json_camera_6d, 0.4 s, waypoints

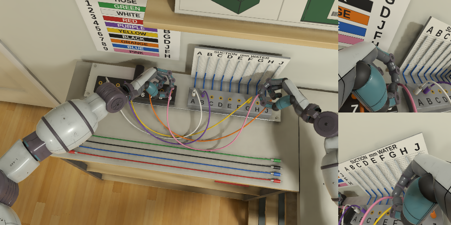R 322 -63 1036, -83 7 55, 15 -93 34, 0, tips 22 49 134, 28 65 137, 9 56 78. L 9 -93 1120, 81 31 50, -15 93 -35, 0, tips 24 -49 134, 34 -64 136, 9 -56 78. Base. Camera 1094, -1 -35 -94
{"right": {"position": [0.322, -0.063, 1.036], "rotation": [-0.534, -0.370, -0.760, 0.152, -0.926, 0.344], "gripper": 0.000, "thumb": [0.022, 0.049, 0.134], "index": [0.028, 0.065, 0.137], "middle": [0.009, 0.056, 0.078]}, "left": {"position": [0.009, -0.093, 1.120], "rotation": [0.568, -0.209, -0.796, -0.146, 0.926, -0.347], "gripper": 0.000, "thumb": [0.024, -0.049, 0.134], "index": [0.034, -0.064, 0.136], "middle": [0.009, -0.056, 0.078]}, "base": [0.000, 0.000, 0.000]}

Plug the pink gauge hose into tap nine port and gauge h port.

{"right": {"position": [0.322, -0.063, 1.036], "rotation": [-0.534, -0.371, -0.760, 0.152, -0.926, 0.345], "gripper": 0.000, "thumb": [0.026, 0.060, 0.128], "index": [0.030, 0.054, 0.129], "middle": [0.009, 0.056, 0.078]}, "left": {"position": [0.006, -0.095, 1.120], "rotation": [0.556, -0.213, -0.804, -0.146, 0.927, -0.346], "gripper": 0.000, "thumb": [0.026, -0.062, 0.127], "index": [0.030, -0.053, 0.129], "middle": [0.009, -0.056, 0.078]}, "base": [0.000, 0.000, 0.000]}
